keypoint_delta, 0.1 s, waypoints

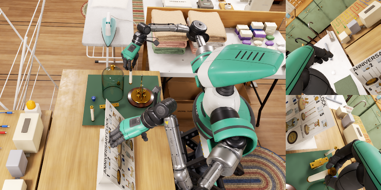R 8 1014 1133, -2 100 0, -63 -1 -78, 10, tips 15 31 124, 24 56 125, 6 56 126, -10 42 56, -22 41 51. L 13 844 563, 0 100 0, 100 0 4, 96, tips 15 12 123, 21 -106 124, 4 -106 125, -13 -107 122, -28 -104 102. Base. Camera 1336, 5 73 68, 100 -7 0

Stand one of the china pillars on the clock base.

R544495514496500491508501508t501510498i499496499m500494497r500500500l501499501 L500500500500500500500500500 B500500500
